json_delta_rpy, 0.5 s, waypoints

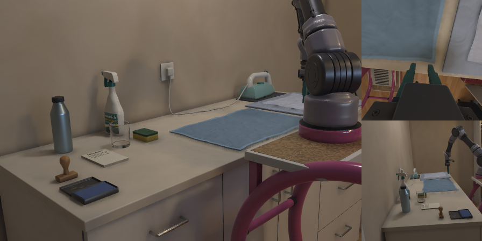R 543 -537 101, 0 1 -100, 2 -100 -1, 28. Camera -316 1015 456, 71 -66 -25, -68 -73 -4

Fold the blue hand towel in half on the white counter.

{"arm": {"position": {"x": 1.0, "y": -18.7, "z": -4.1}, "rotation": {"roll": -0.3, "pitch": -0.1, "yaw": 0.0}}}
